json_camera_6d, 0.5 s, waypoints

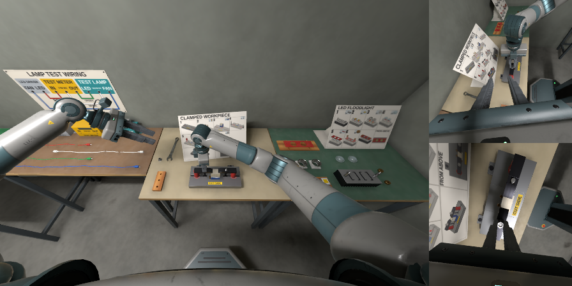R -55 138 786, 0 67 75, 12 74 -66, 16. L -274 -25 622, 67 31 68, 31 71 -63, 42. Base. Head 0 48. Camera 794, 0 -67 -75
{"right": {"position": [-0.055, 0.138, 0.786], "rotation": [0.993, -0.088, 0.080, 0.119, 0.741, -0.661], "gripper": 0.016}, "left": {"position": [-0.274, -0.025, 0.622], "rotation": [0.676, -0.631, -0.382, 0.310, 0.713, -0.629], "gripper": 0.042}, "base": [0.000, 0.000, 0.000], "head": [-0.003, 0.838]}

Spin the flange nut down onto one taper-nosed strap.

{"right": {"position": [-0.055, 0.138, 0.786], "rotation": [0.988, -0.118, 0.104, 0.158, 0.741, -0.653], "gripper": 0.028}, "left": {"position": [-0.274, -0.025, 0.622], "rotation": [0.675, -0.631, -0.382, 0.310, 0.713, -0.629], "gripper": 0.042}, "base": [0.000, 0.000, 0.000], "head": [-0.003, 0.838]}
